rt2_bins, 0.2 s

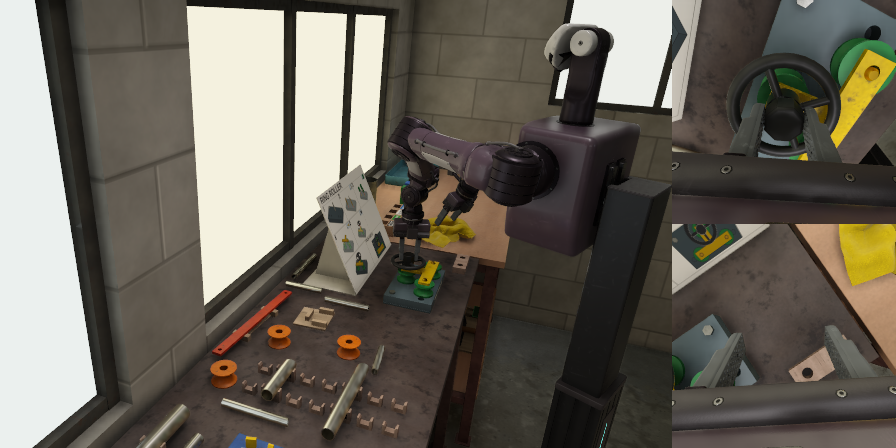R 519 -265 182, 47 -3 -88, -8 -100 -1, 76. L 500 -40 117, 0 -1 -100, -73 -68 1, 36. Base. Camera -395 1213 822, 65 -66 -37, -70 -71 4

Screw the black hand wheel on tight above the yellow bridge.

0 128 128 128 128 128 128 79 128 128 128 127 129 44 184 128 128 128
